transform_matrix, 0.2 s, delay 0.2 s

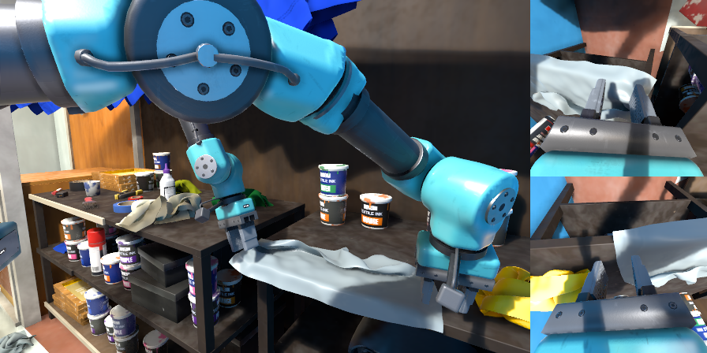R 861 -250 740, 19 24 -95, -67 74 5, 40. L 628 78 745, 15 -31 -94, -33 88 -35, 40. Camera 437 -517 999, 38 91 -14, 92 -39 -2
right matrix: -0.714 -0.674 0.191 0.861 -0.633 0.737 0.237 -0.250 -0.300 0.048 -0.953 0.740; gripper: 0.040
left matrix: -0.931 -0.332 0.155 0.628 -0.365 0.878 -0.311 0.078 -0.033 -0.345 -0.938 0.745; gripper: 0.040

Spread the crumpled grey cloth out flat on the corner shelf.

right matrix: -0.677 -0.706 0.208 0.852 -0.673 0.708 0.214 -0.258 -0.298 0.005 -0.954 0.751
left matrix: -0.955 -0.263 0.136 0.624 -0.287 0.933 -0.219 0.075 -0.069 -0.248 -0.966 0.749
